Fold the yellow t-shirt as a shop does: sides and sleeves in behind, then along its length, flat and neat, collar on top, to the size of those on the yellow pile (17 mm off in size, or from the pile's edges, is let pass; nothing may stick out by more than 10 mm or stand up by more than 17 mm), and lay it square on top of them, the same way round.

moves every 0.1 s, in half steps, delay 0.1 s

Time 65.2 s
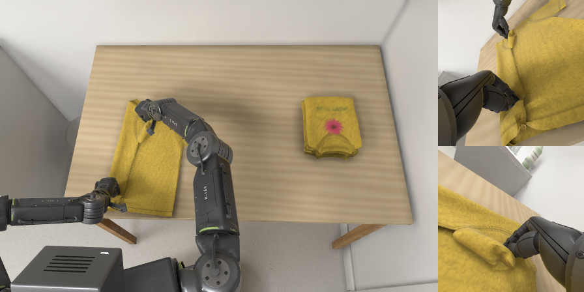C566 R425783401492599506417490555000t511543602i518539605m503540605r490538602l477540592e489708335 L405783332500600500507500400000t511456601i518459605m502461605r490461603l477460592e343702289

R513498490497498497500 L502500484
R513498490497498497500 L502500484
R511498489 L500500486
R511496489499500496500 L502498484
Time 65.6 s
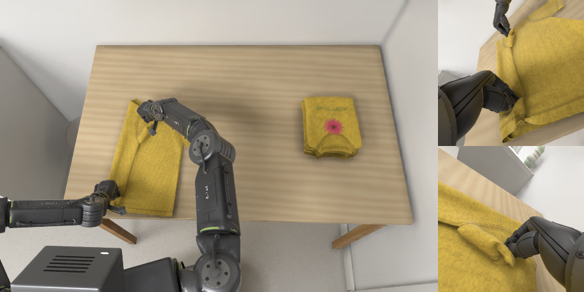C566 R427783400493600504417492555000t511543602i518539605m503540605r490538602l477540592e491706335 L406783329500600500507500400000t511456601i518459605m502461605r490461603l477460592e343703288

R513496490499500496500 L502498484
R513498490496498496500 L502498484
R511498492 L500500486
R511498492497498497500 L500500486
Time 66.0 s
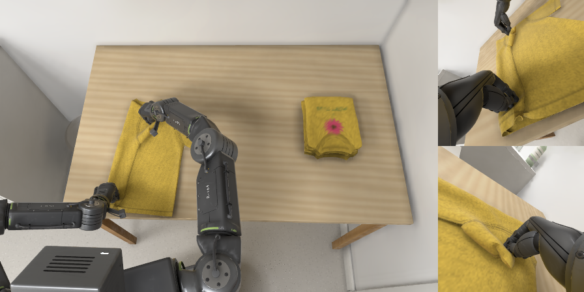C566 R429783399495600503416495554000t511543602i518539605m503540605r490538602l477540592e492705335 L406783327500600500507500400000t511456601i518459605m502461605r490461603l477460592e342703288

R510498490499500496500 L500500486
L500498489
hold
R501498496
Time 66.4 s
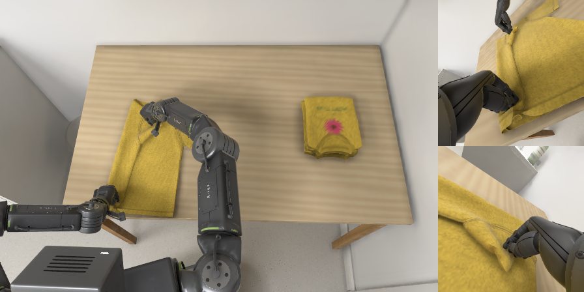C566 R431783398497600502416496554000t511543602i518539605m503540605r490538602l477540592e493703335 L406783325500600500507500400000t511456601i518459605m502461605r490461603l477460592e341704287

hold
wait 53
R500488497501500504500 L500500494e503496503
R500478497503500506500 L499500490
R500474497506500509500 L497500486
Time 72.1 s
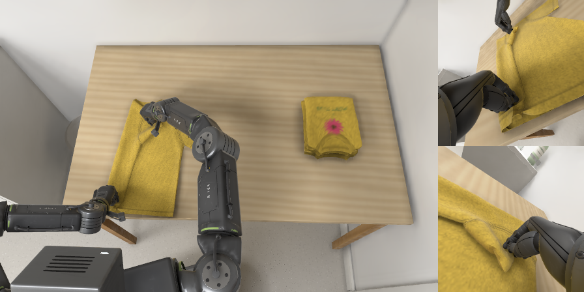C566 R430782398496600503416495554000t511543602i518539605m503540605r490538602l477540592e494703335 L405783325500600500507500400000t511456601i518459605m502461605r490461603l477460592e342703287

R500474500507502510500 L497498486
R497480500506502511500 L497500486501500501500
R493484501507502513500 L497500486
R490490504507502513500t503506498i499495498m501498499r500502500 L497500486
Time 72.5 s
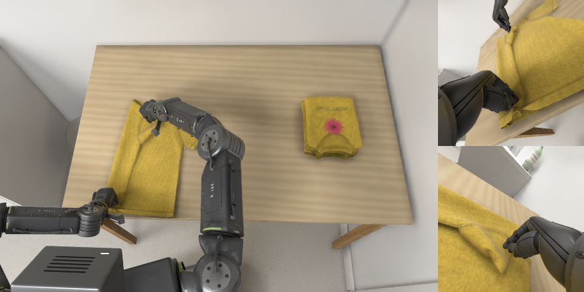C566 R430778399490599506417488555000t511543602i518539605m503540605r490538602l477540592e497701335 L405783323500600500507500400000t511456601i518459605m502461605r490461603l477460592e341704287

R486496508508504514500t501503498i500497499m501499499r500504500l500504500 L494498486
R479500513510506516500t501499500i501499500m500500499 L494498486
R473500518513506516500t500496500i501501500m500501500 L494498486
R470502521514506517500 L494500486
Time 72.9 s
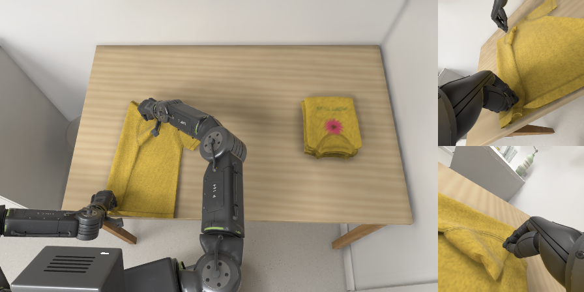C566 R426778401482598512420479556000t511541602i519541605m503541605r490542602l477544592e497705335 L404783321500600500507500400000t511456601i518459605m502461605r490461603l477460592e340704285

R470502521514506517500t499498500 L497500486
R476504518513508516500 L497500486
R480504514510508513500t499499500i501501501m499501501 L497498489
R486508508507506510500t499498500 L497498489
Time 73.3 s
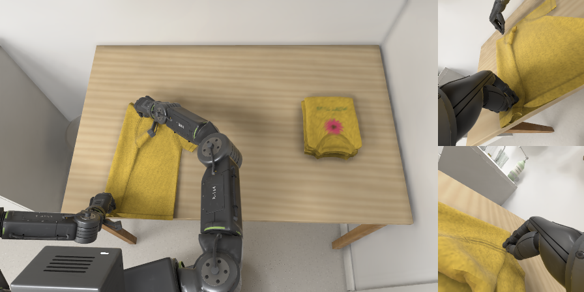C566 R422779405474595519424468557000t511540602i519540605m503541605r490542602l477544592e495712334 L403783319500600500507500400000t511456601i518459605m502461605r490461603l477460592e339704284

R490510504 L497498489
R494516503504502504500 L497496489
R496518501504502504500t498498500 L497496489
R499518499 L497494491
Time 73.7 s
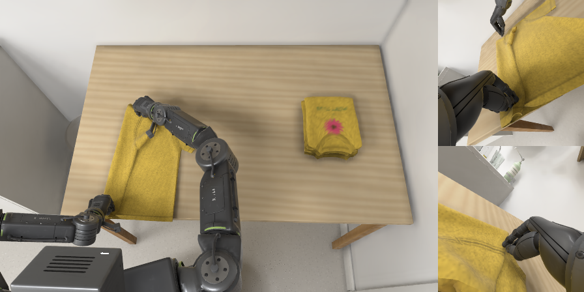C566 R420781407472593522426464557000t511540601i520541605m502541605r490542602l477544592e493718332 L403783317500600500507500400000t511456601i518459605m502461605r490461603l477460592e338704283

R499516499503502503500i500501500 L499494493
R496508499503502503500 L499492496
R494504497503502503500t500504499i500496499m500498500r500496500l500496500 L500492497
R493498499503502503500t501515493i498489496m501494498 L501490499e503486506
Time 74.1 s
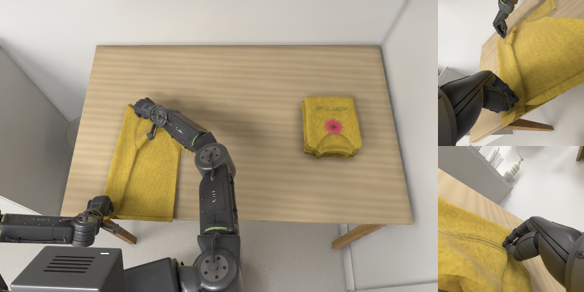C566 R419784407470593523428462558000t511540601i520541605m502540605r490541602l477543592e492721331 L402782317500600500507500400000t511456601i518459605m502461605r490461603l477460592e337704283

R493498499503502503500t504525485i497483492m502491495 L501490499e501488504
R493498499t504524486i495487493m502492495 L501490499
R492498497503500503500t504519488 L501488499
R490496499503500503500t504518489i499487493m501492495 L500488500
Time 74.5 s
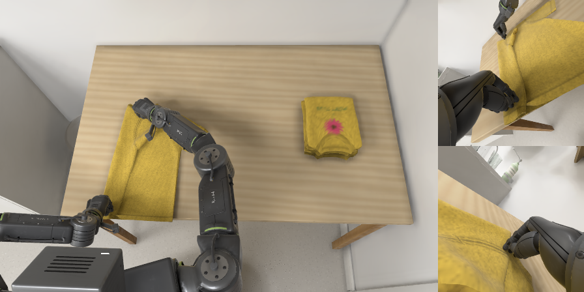C566 R418784407469592525429461558000t512547598i517535603m504540605r490538602l477540592e491722331 L402780317500600500507500400000t511456601i518459605m502461605r490461603l477460592e337702283

R490498499503500503500t504518489 L501486499
R490496499501502504500 L501486501
R487498498501502504500t505518489i498486492m501491495 L501484501t504491495i499509496m502504497r500499500l500499500
R487498498503502503500 L501484501t502495497i500506498m501501498r500497500l500496500
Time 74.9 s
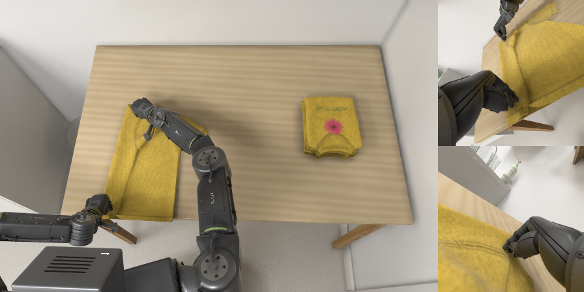C566 R416784408468591526430458558000t511548599i517536603m503540605r490538602l477540592e489724330 L402778317500600500507500400000t511456601i518459605m503461605r490461603l477460592e337701283

R487498498503500503500i498486492 L501482501t501499499i500504499m501500499
R486496497503500503500 L501482501t500502500i499503499m500500499
R486496497504500504500 L503480503t499506501i499501500m500499500
R484496498 L501480504
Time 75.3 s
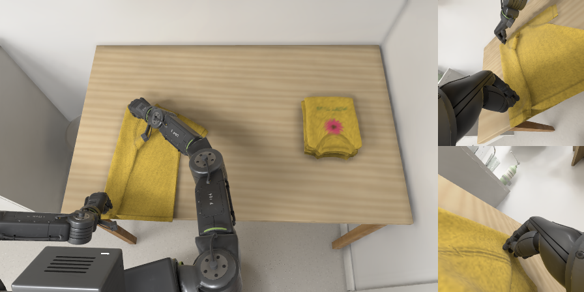C566 R413783408466590527430456557000t511549599i518536603m503540605r490538602l477540592e487726329 L403775318500600500507500400000t512459601i520458606m503460605r490458603l477456592e337699283

R484498498 L501480504t499503500m500499500
R484498498503500503500 L501478507i500502499
R483496497 L501478507
R483498497503502503500 L503476509e501478504
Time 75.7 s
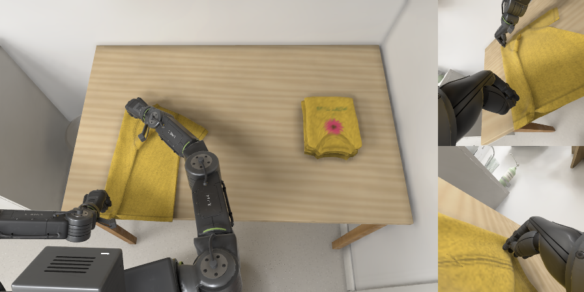C566 R410783408465589529431455556000t511549599i518536603m503540605r490538602l477540592e483727328 L403772319500600500507500400000t512460601i520458605m503461604r490458603l477456592e336697283

R483498497503502503500 L503476509i500501500
R487498496
hold
hold
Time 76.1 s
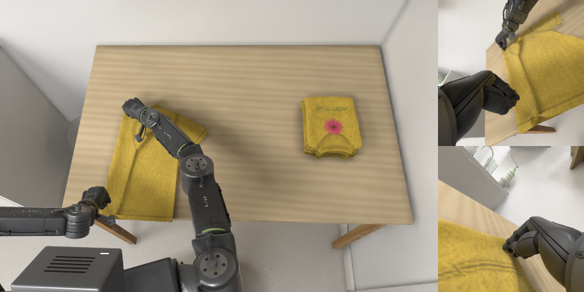C566 R408784409464588530432453557000t511549599i518536603m503540605r490538602l477540592e479728327 L403769320500600500507500400000t512460601i521457606m503461604r490458603l477456592e337694283

R501496496
hold
L501498499t498503500
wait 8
Li500501500
Li500501500
Li500499500
Li500499500
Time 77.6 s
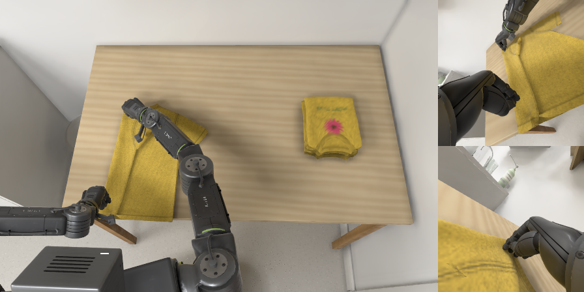C566 R408784409464588530432453557000t511549599i518536603m503540605r490538602l477540592e479728327 L403769320500600500507500400000t512461600i521458606m503461604r490458603l477456592e337694283

Li499500500
Li500501500
hold
hold
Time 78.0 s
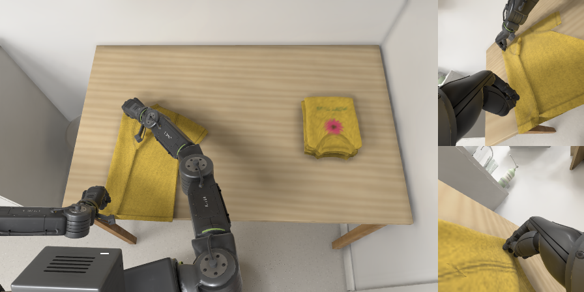C566 R408784409464588530432453557000t511549599i518536603m503540605r490538602l477540592e479728327 L403769320500600500507500400000t512460600i521457606m503461604r490458603l477456592e337694283

Lt497502501
hold
hold
hold
hold
Li499501500
hold
hold
hold
hold
hold
hold
Li499502499
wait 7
R501486496 L499496504
